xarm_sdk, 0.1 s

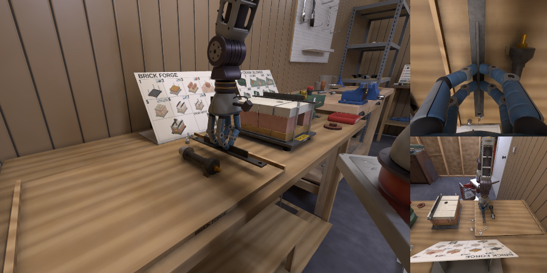R 618 -235 885, 1 1 -100, 50 87 1, 0, tips 19 -7 145, 18 7 146, -18 7 146, -18 -8 146. Base. Camera 501 288 1096, 30 -89 -34, -95 -32 -1
arm.set_servo_cartesian([618.3, -235.5, 885.2, 179.4, 0.0, 149.9])
arm.set_gripper_position(0)
arm.move_thumb(18.6, -7.4, 145.3)
arm.move_index(18.4, 6.9, 146.0)
arm.move_middle(-18.4, 6.7, 146.3)
arm.move_ring(-18.4, -7.6, 146.0)
base.move(0.0, 0.0, 0.0)

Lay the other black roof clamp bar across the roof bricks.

arm.set_servo_cartesian([602.1, -274.0, 916.1, 179.5, -0.1, 149.9])
arm.move_thumb(18.6, 15.8, 131.0)
arm.move_index(18.4, -28.9, 120.3)
arm.move_middle(-18.4, -29.3, 120.4)
arm.move_ring(-18.4, 29.0, 120.3)
